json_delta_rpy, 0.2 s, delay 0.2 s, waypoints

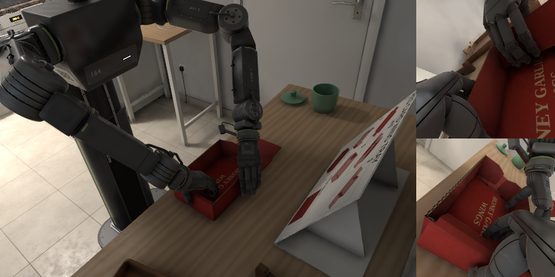R 512 -102 34, -1 -4 -100, 15 99 -4, 49, tips 13 17 104, 18 74 106, 4 83 106, -10 88 103, -23 77 91. L 582 23 25, 15 -21 -97, -54 80 -26, 81, tips 7 8 103, 18 -88 105, 3 -90 105, -11 -90 102, -23 -87 86. Base. Camera 956 -490 682, -55 57 -61, 77 63 -10

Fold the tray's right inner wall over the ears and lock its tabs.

{"right": {"position": {"x": 2.0, "y": -5.8, "z": -8.9}, "rotation": {"roll": 0.3, "pitch": 0.0, "yaw": 0.0}, "grip": 0.34, "thumb": {"thumb_x": 1.3, "thumb_y": 17.4, "thumb_z": -3.5}, "index": {"index_x": -0.8, "index_y": -6.6, "index_z": -0.1}, "middle": {"middle_x": 0.0, "middle_y": -3.9, "middle_z": 0.1}, "ring": {"ring_x": -0.1, "ring_y": -0.1, "ring_z": 0.1}, "little": {"little_x": 0.1, "little_y": 0.0, "little_z": 0.0}}, "left": {"position": {"x": -0.9, "y": -0.8, "z": -6.6}, "rotation": {"roll": -1.9, "pitch": -0.3, "yaw": 0.2}, "thumb": {"thumb_x": 19.2, "thumb_y": 5.9, "thumb_z": -1.1}, "index": {"index_x": 0.1, "index_y": -1.6, "index_z": -0.3}, "middle": {"middle_x": 0.0, "middle_y": -0.2, "middle_z": 0.0}, "ring": {"ring_x": 0.1, "ring_y": 0.6, "ring_z": -0.3}, "little": {"little_x": 0.0, "little_y": -0.6, "little_z": 0.0}}, "base": {"forward": 0.6, "left": 0.2, "turn_left": 0.0}}
